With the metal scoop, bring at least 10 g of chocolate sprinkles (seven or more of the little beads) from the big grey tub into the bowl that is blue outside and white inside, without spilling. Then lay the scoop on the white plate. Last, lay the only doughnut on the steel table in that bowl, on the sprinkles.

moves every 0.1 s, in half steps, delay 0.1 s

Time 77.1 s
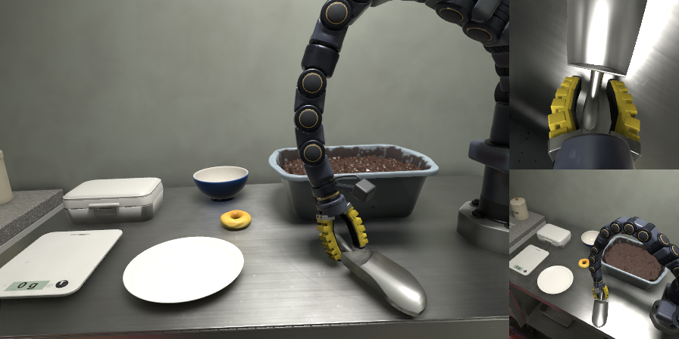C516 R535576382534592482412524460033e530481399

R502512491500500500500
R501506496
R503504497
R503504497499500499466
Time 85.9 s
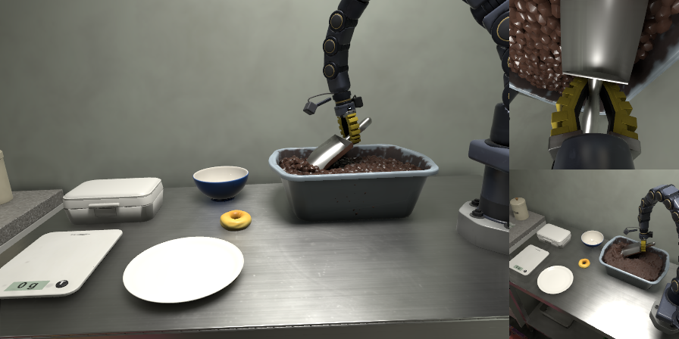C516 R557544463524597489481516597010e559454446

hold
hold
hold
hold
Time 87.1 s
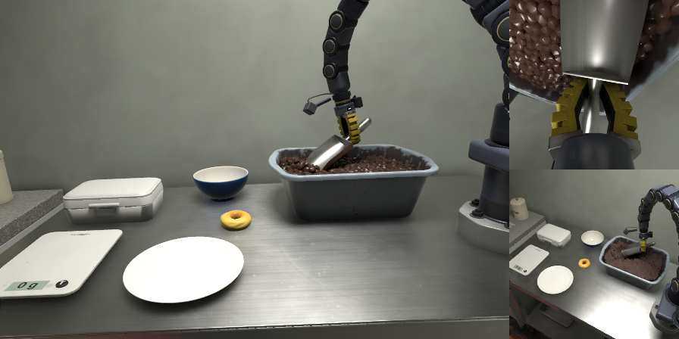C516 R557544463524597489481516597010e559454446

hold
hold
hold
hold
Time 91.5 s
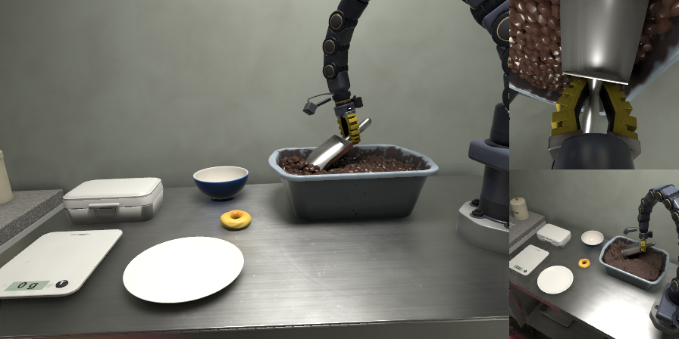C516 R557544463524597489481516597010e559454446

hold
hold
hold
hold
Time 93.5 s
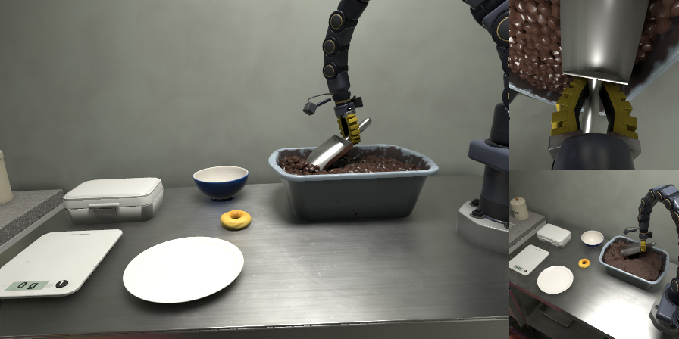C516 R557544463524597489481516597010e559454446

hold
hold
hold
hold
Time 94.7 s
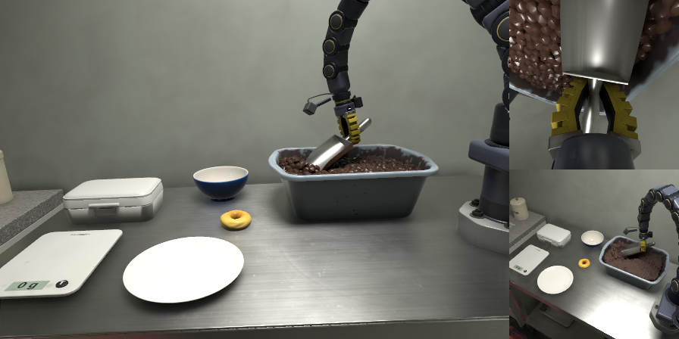C516 R557544463524597489481516597010e559454446

hold
hold
hold
hold
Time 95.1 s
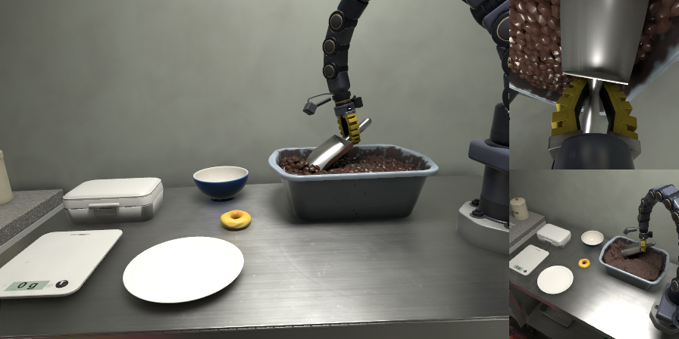C516 R557544463524597489481516597010e559454446

hold
hold
hold
hold
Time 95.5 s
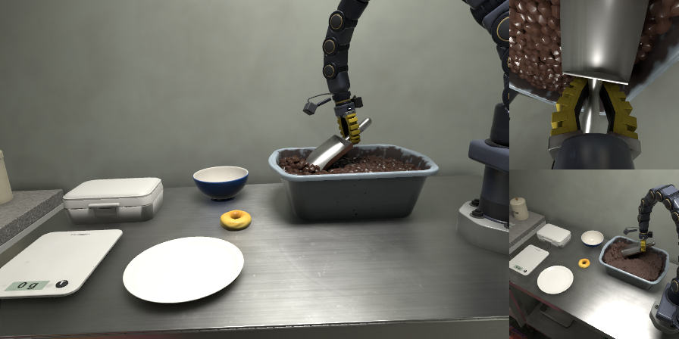C516 R557544463524597489481516597010e559454446

hold
hold
hold
hold
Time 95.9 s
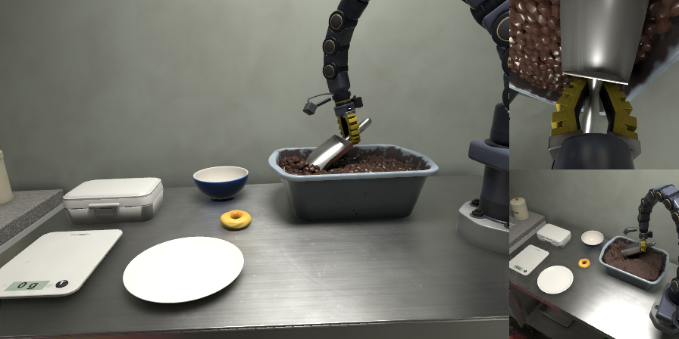C516 R557544463524597489481516597010e559454446

hold
hold
R497504500500500503500
R497508500497498506500
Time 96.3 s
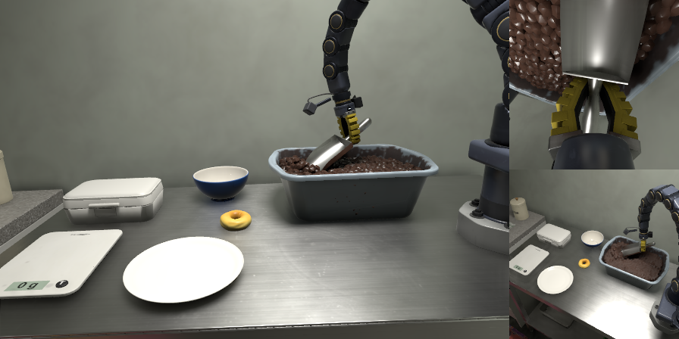C516 R557544463524597489481515597010e559454446

R496510499495498512500
R494512497494500516500
R491514498492500517500
R487516499494498519500
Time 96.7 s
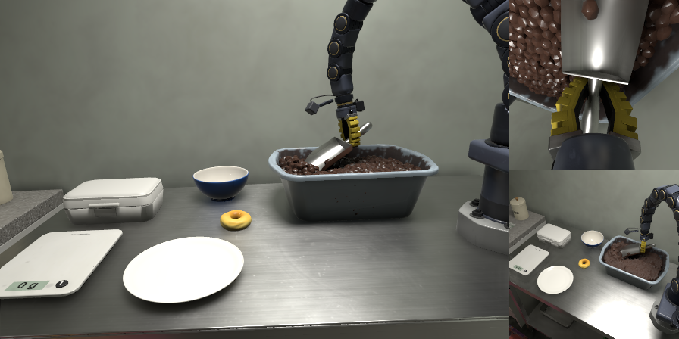C516 R557546463516598485479518596010e562454449

R484516497494498519500
R483514495497500519500
R486512498497500519500
R491508498495500517500
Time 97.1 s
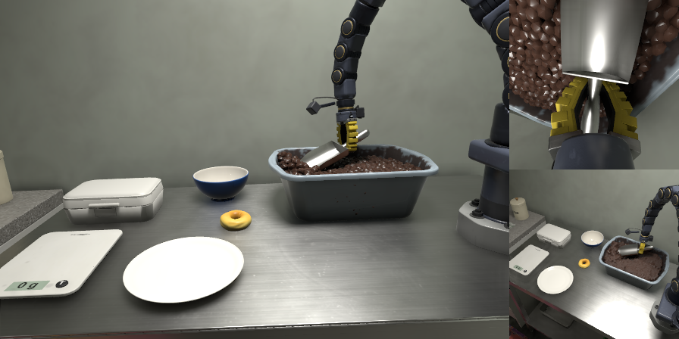C516 R555549462503598482476518595010e567456454

R497502500495500517500
R500500503497500516500
R503498503497500516500
R503496503495500517500
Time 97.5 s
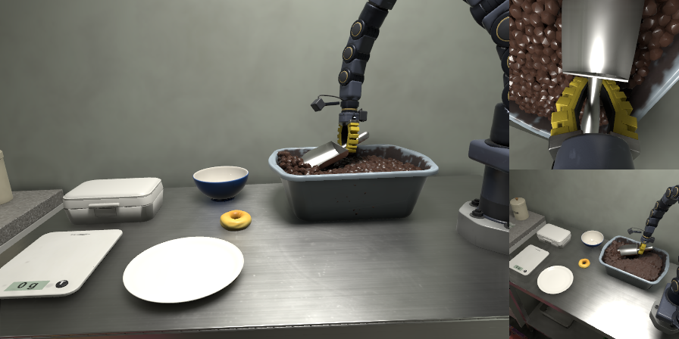C516 R555550462492597478474519595010e574456459

R503494503494500522500
R504494501494500522500
R507496501494500522500
R507496501493500523500
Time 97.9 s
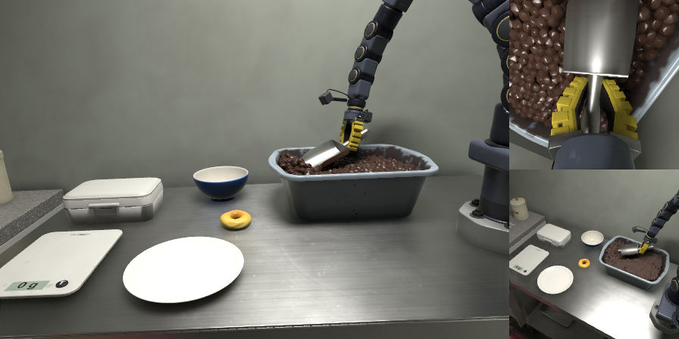C516 R556549462477594474471519594009e585457464

R506494503493500523500
R504492501493500523500
R501486501493502523500
R497478500493504523500
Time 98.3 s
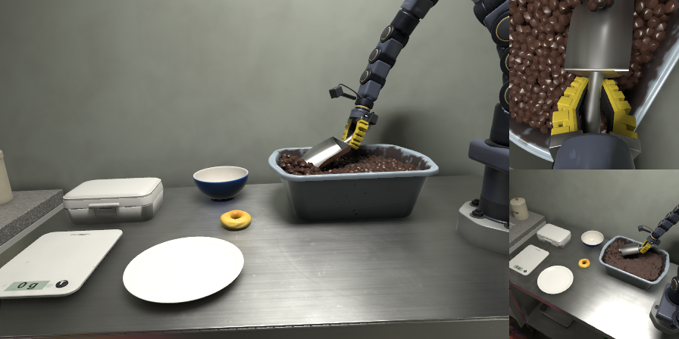C516 R557547463461587469469519593005e598461468

R496472499491506525500
R493470499491510525500
R493470499491510525500
R493474499493508523500
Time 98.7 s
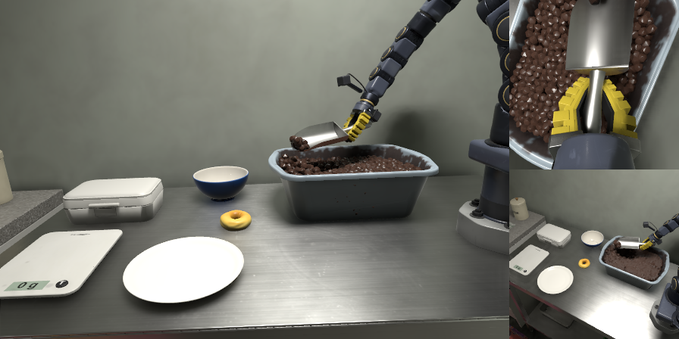C516 R555541462445577467471519594000e610464469

R496480499494506519500
R499486499495504512500
hold
hold
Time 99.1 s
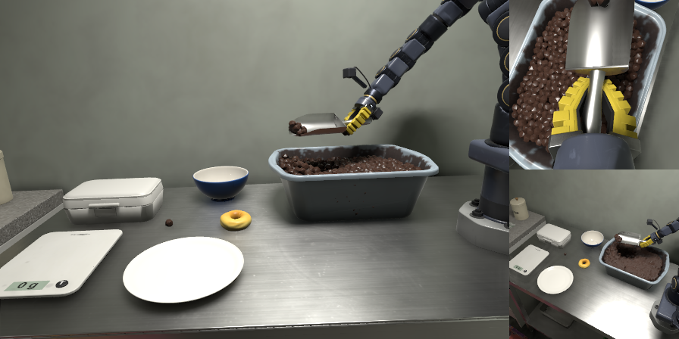C516 R555538462435568467472520594000e618467469

R499500499501500501500
hold
hold
hold
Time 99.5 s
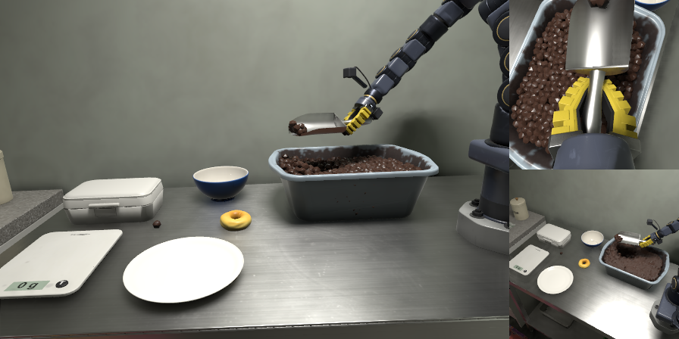C516 R554538462435568467472519594000e618467469

hold
hold
R500498500499500501500
R499498499496502504500
R498500496494502510500
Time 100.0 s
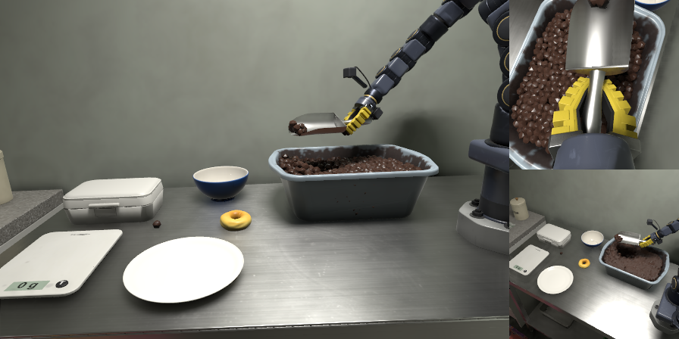C516 R554538462434568467472519594000e618467469

R500498494492502515500
R500498494490504518500
R498498493488506519500
R498498493488506519500e526534501
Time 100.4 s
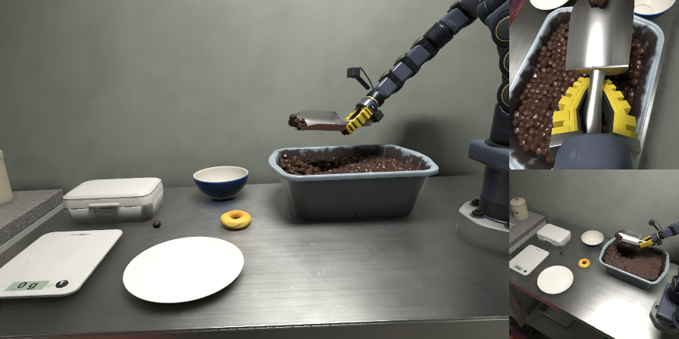C516 R554537461427559465472522594000e623473469

R498498493488504519500e519530503
R497498495488504519500e516530503
R495498493488504519500e516532503
R497498492488504519500e514532502
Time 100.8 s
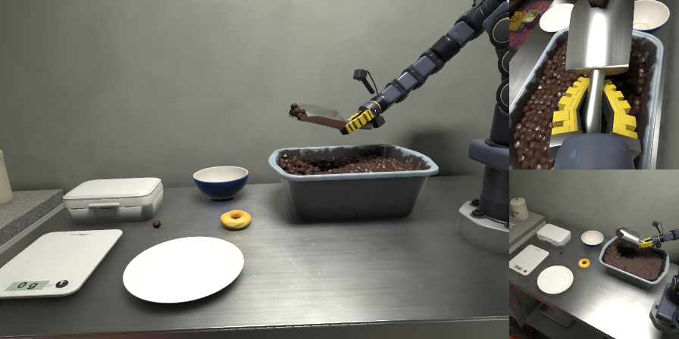C516 R553537459418545463473527592000e628480469

R498496493488506519500e514532502
R498498493490504518500e511530502
R498498493491504516500e507526504
R498498496492502512500e504518504
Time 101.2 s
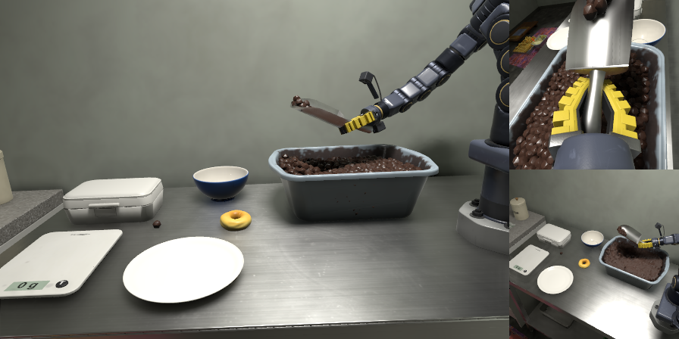C516 R553536458412530463472531591000e631487470

R500498497496502507500e500510503
hold
hold
hold
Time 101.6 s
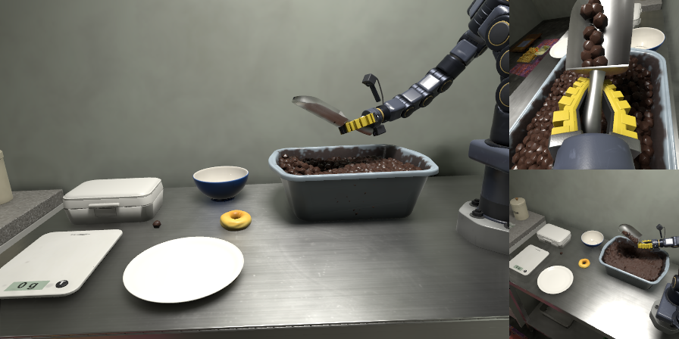C516 R553536457410523463472532590000e631489471

hold
hold
hold
R493498499499500499500
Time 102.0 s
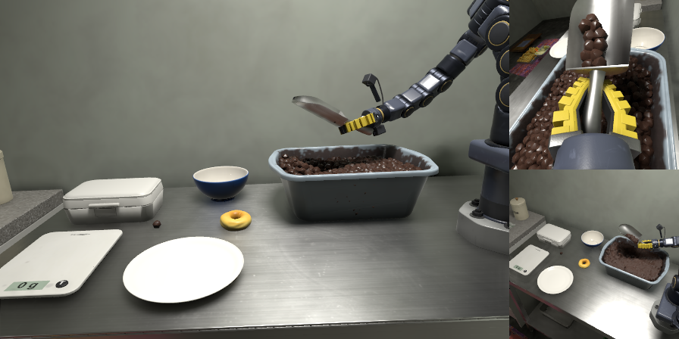C516 R553536457410523463472532590000e631489471

R486496498500500494500
R473494497498502487500e464468508
R461492495498504482500
R452490494499504475500
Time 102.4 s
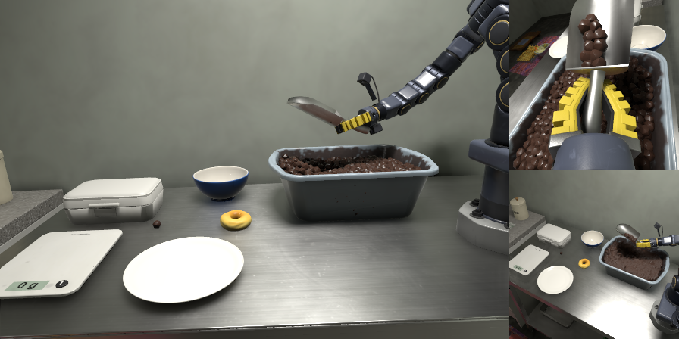C516 R549535457411527464474535590000e627486471

R444488493497504470500
R440488492496506472500
R439490491496508475500
R439496491496512478500
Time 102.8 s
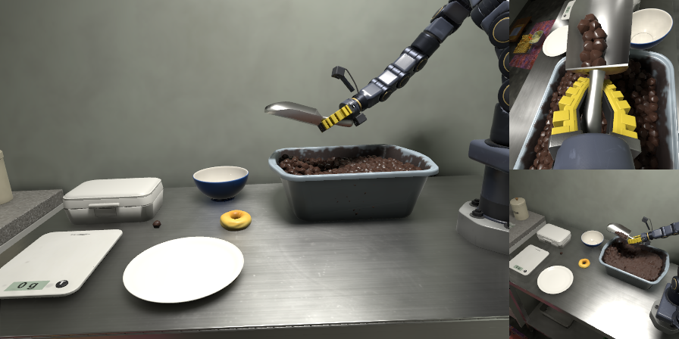C516 R538533455417544465484541590000e612474470

R437498489495518479500
R435502485493524481500
R435506482493526483500
R435508482494528486500
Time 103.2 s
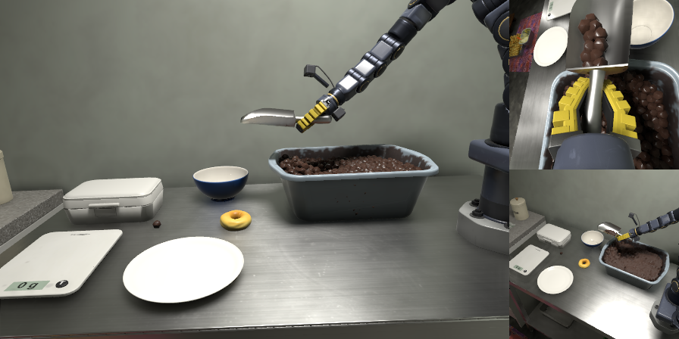C516 R524533452422557474503546589000e596468466

R438508482494528486500
R444510482494528486500
R450512484494528486500
R459514485492528488500
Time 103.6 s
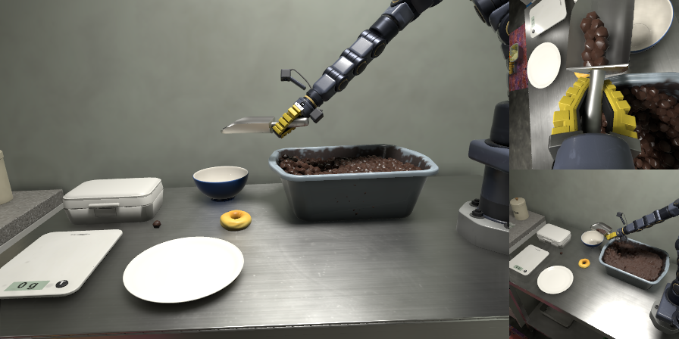C516 R510535448425565487527548584000e583469460

R468518488494530489500e467520476
R475522489495530488500
R480522490497530489500
R482522487495528490500
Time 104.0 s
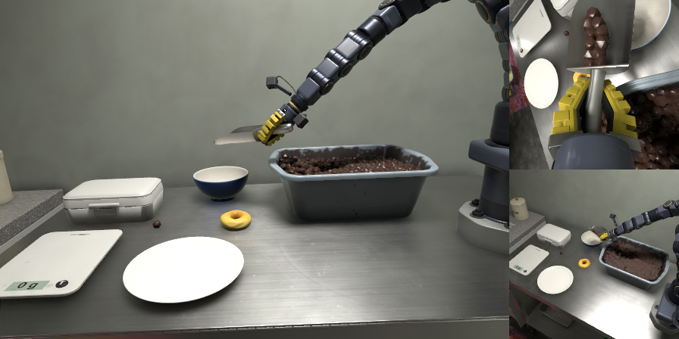C516 R502539446430572499549548573000e574472454

R481522488495528490500
R481522491497528489500e450496466
R482520490495528490500e445490462
R482518490497526492500e447490463
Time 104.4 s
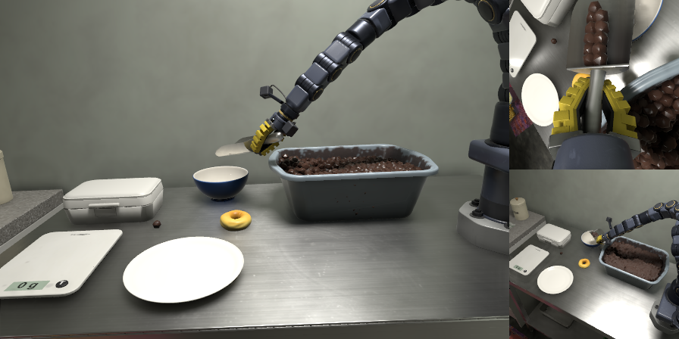C516 R498544443438577511567546559000e566474448

R485516492497522492500e451490465
R490512494497514495500e464492474
R494506497500508497500e478494483
Re490496491
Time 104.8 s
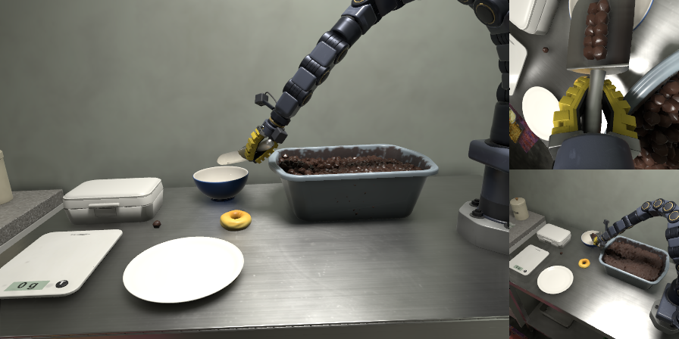C516 R495548441445581518578543546000e556471440

R500498500500502500500
R500498500
hold
hold
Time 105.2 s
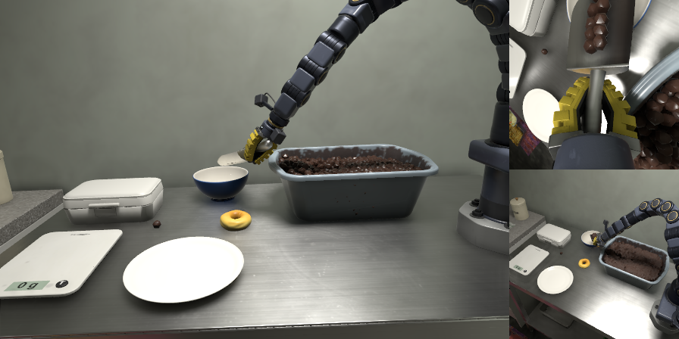C516 R495548441446582519579542544000e554471439

hold
hold
hold
hold
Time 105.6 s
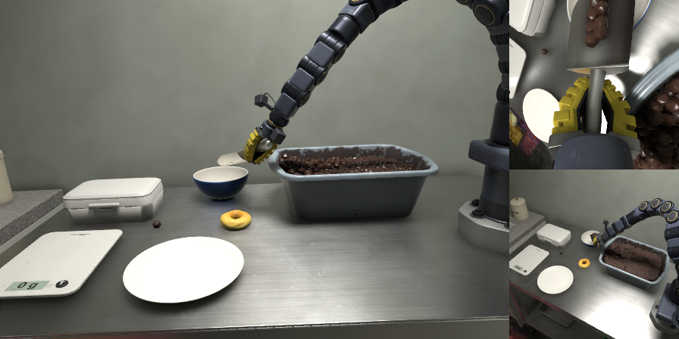C516 R495548441446582519579542544000e554471439

hold
hold
hold
hold
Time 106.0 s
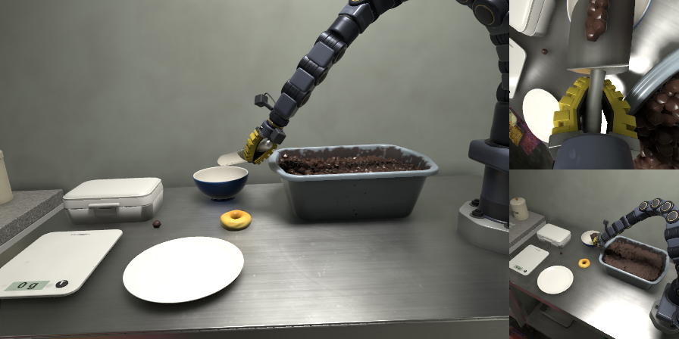C516 R495548441446582519579542544000e554471439

hold
hold
hold
hold
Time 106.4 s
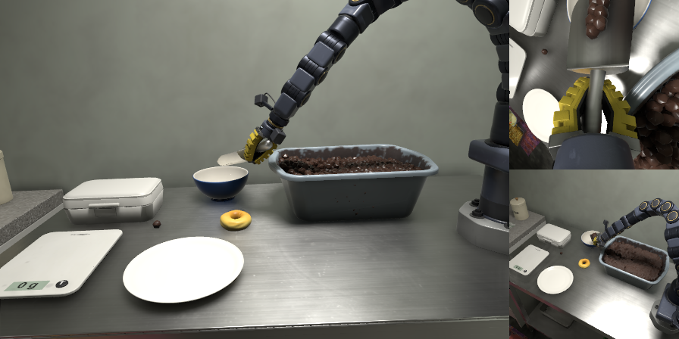C516 R495548441446582519579542544000e554471439

R500500500
R501502499498500496500
R503504494494498492500
R504504493492498491500
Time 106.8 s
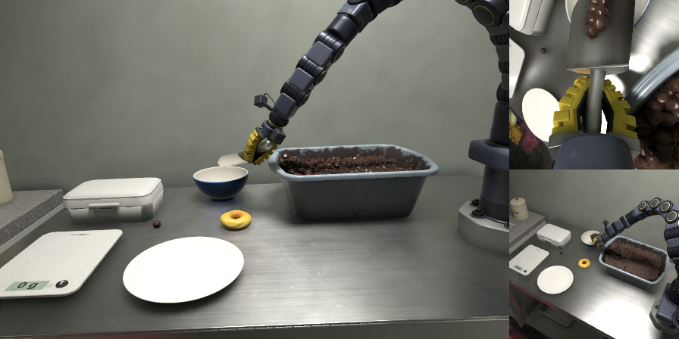C516 R495548441448583518580541544000e554470439

R502506491491498489500
R503506494492498488500e473484482
R497496497494498489500e493498499
R496492499492498488500e511508512
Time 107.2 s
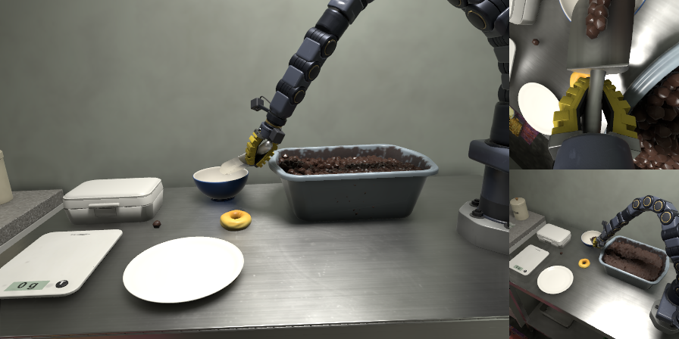C516 R495549440455588512583537542000e547466435

R499494499491496486500e511514512
R500496500489496485500e506512505
R500494503491496486500
R500494503491494486500
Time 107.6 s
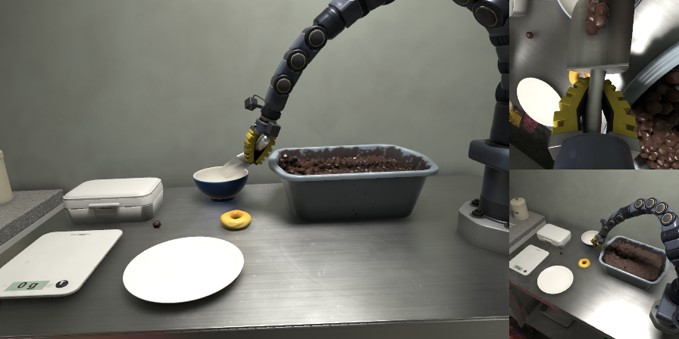C516 R495548440464593504586531541000e549468437

R499492504494494486500
R499492504496494486500
R497494503501492487500
R496494507506492487500
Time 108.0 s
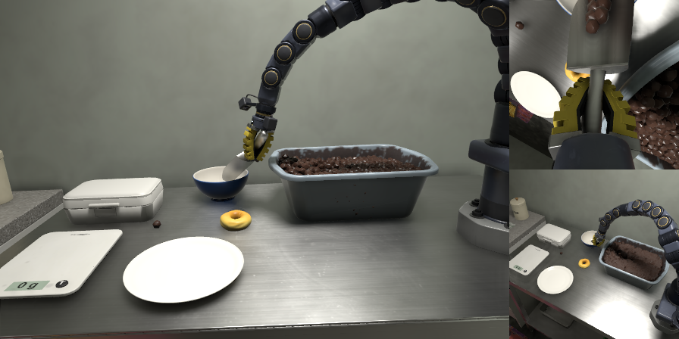C516 R495546441474596499587524544000e547469435

R497496506509490484500
R498498509513488485500
R500502508515486484500
R499500510516486485500
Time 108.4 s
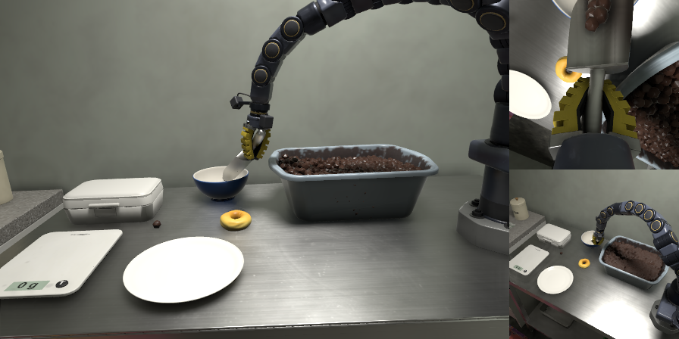C516 R495546442485599504585511552000e542469430

R499500510516486485500
R499500510516486485500
R501502511516486485500
R499500510516484485500
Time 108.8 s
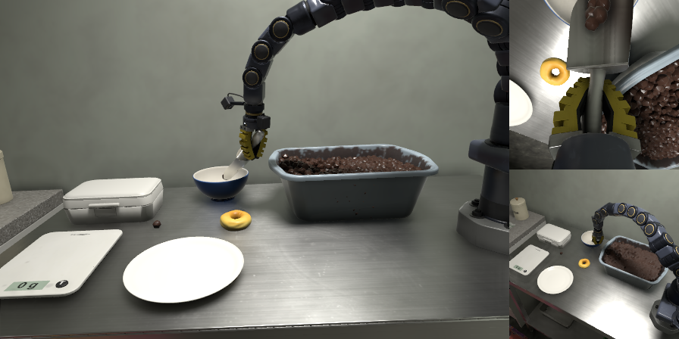C516 R494546445495599515579494561000e536470425

R499500510517486483500
R502500510517486483500
R499500510516486485500
R499500510516486485500
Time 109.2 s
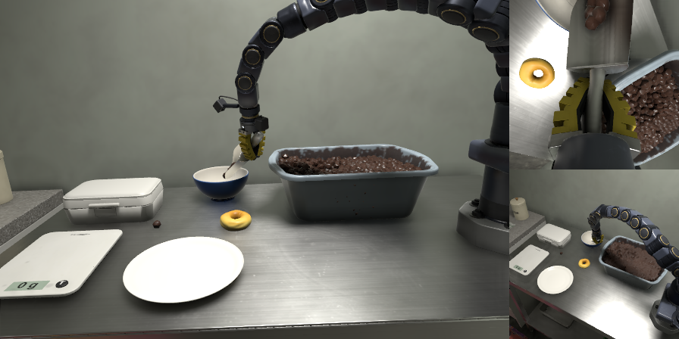C516 R495547447505596527570477568000e531472420

R499500507513488485500
R502500507511490488500
R500500506509492492500
R500500503507494495500
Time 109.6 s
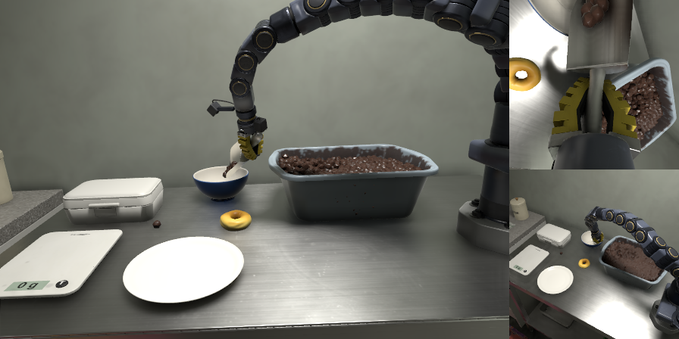C516 R494547448511592537561464571000e527474416

R499500501503496497500
R499500501
hold
hold
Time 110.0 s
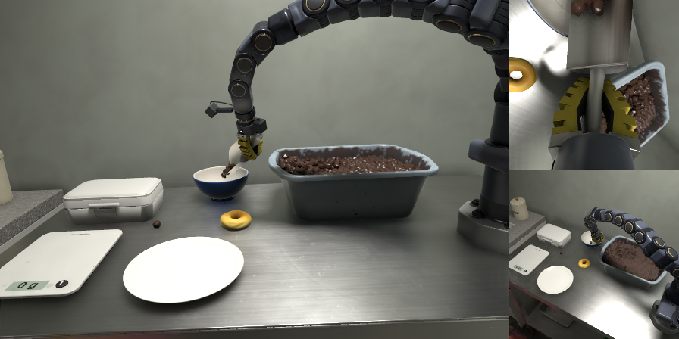C516 R494547449513591539558461572000e527475415

hold
hold
hold
hold
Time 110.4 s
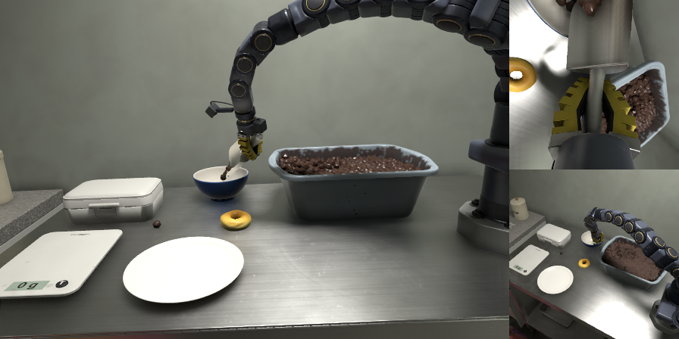C516 R494547449512591539558462572000e527475415

hold
hold
R500498500501500499500
R500498500503498497500
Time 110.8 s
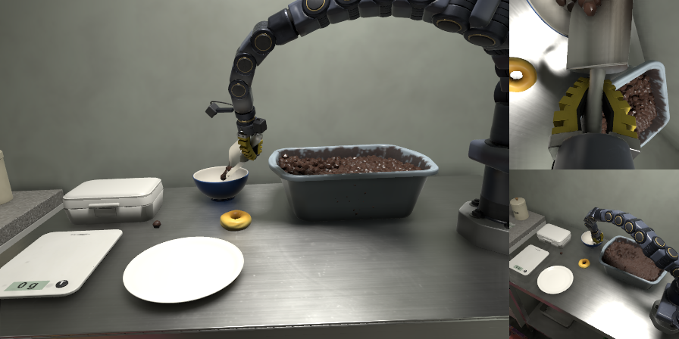C516 R494547449513591539558461571000e527475415

R497498500505496494500
R496498502509494490500
R494498500512492487500
R494496500515490484500
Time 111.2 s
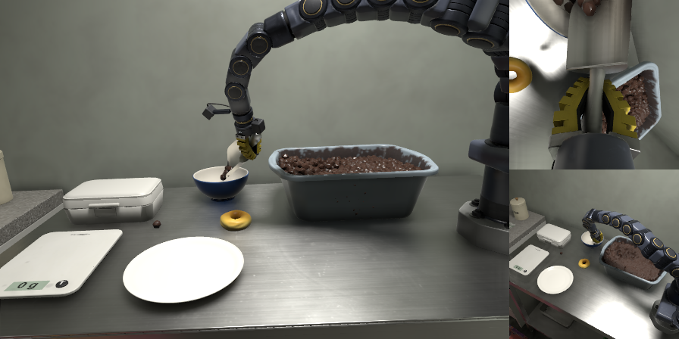C516 R494546449516588544553454571000e525476413

R495496503516488482500
R493496502517488481500
R495496503517488481500
R493498502516488482500
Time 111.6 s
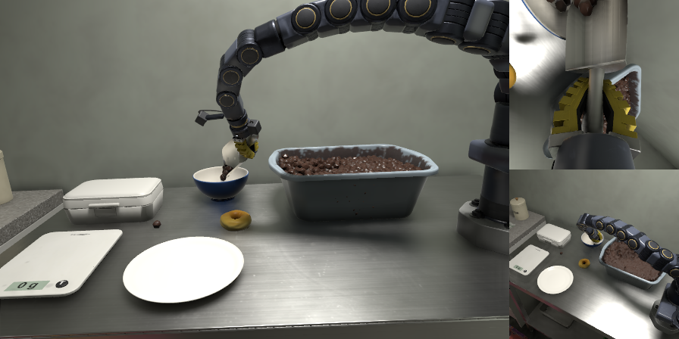C516 R492546449524579556540439569000e521481407

R495498503513490485500
R496496499511492488500
R497498500507496493500
R499500501503498497500
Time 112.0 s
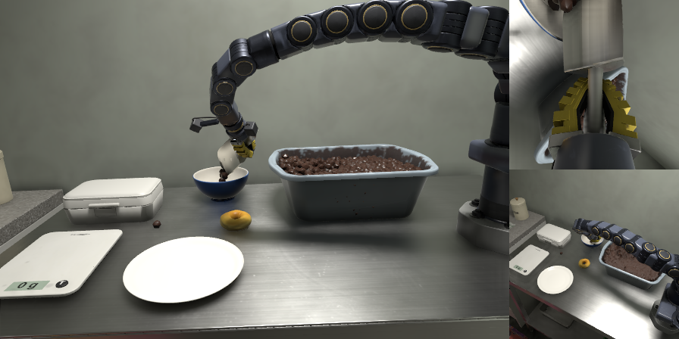C516 R491545450528571565528430565000e518486403

hold
hold
hold
hold
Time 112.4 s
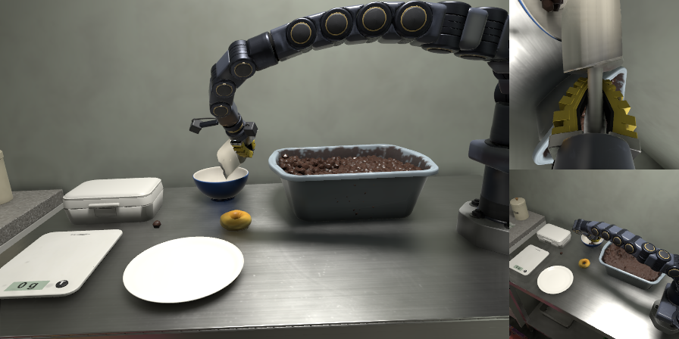C516 R491545450528571565527429565000e517487403

hold
hold
R500498500500502503500
R501498499498504509500
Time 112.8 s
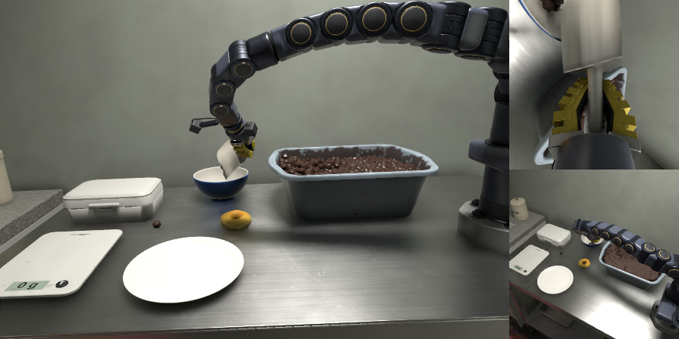C516 R491545450528571565528429565000e517487403

R501496499494508516500
R504494498490514520500
R504492498489518525500
R503492497489518528500
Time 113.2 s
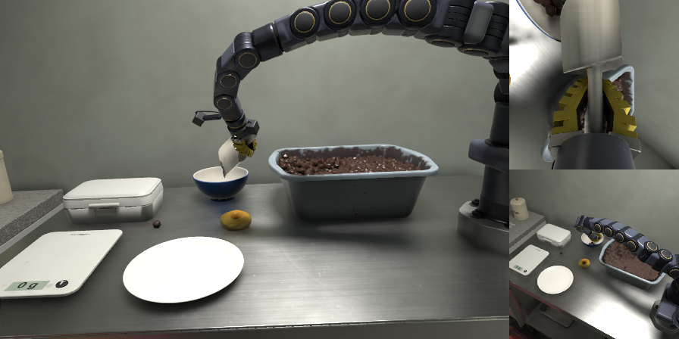C516 R492544450523577559541437566000e519483405

R504494498489518528500
R505494497487518526500
R504494498487518526500
R504494498489518528500
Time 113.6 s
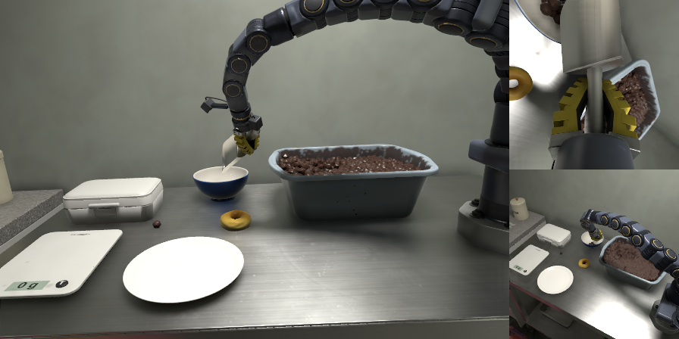C516 R493543449514586548561454564000e525476410

R504492498489518528500e532466534
R503494497486518528500
R504494490487518526500
R500498476490514526500
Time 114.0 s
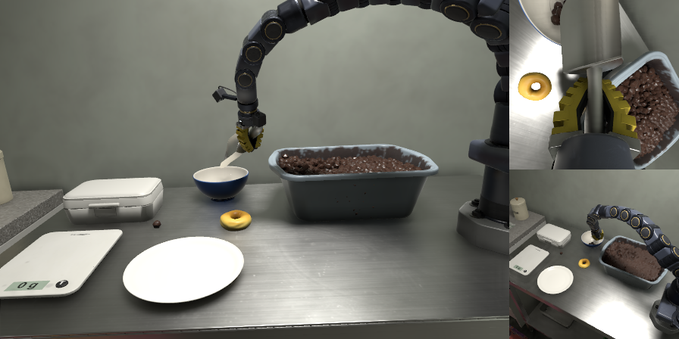C516 R493542448501592539577475558000e531469417

R496502451491508522500
R492506431493504520500
R489510413494502516500
R486512404495500514500
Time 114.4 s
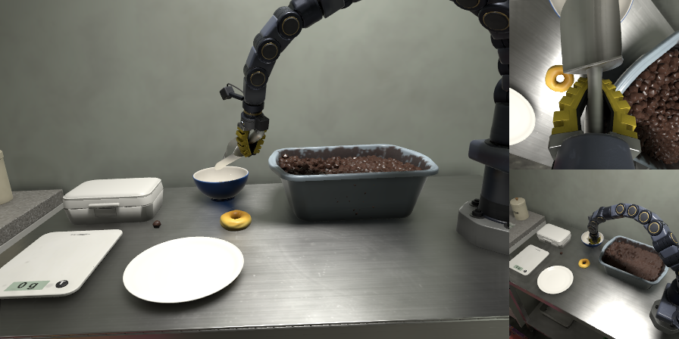C516 R492543436488594533583491555000e537466417

R486514399497500516500
R487514400497500516500
R487514400495500514500
R483514402495500514500
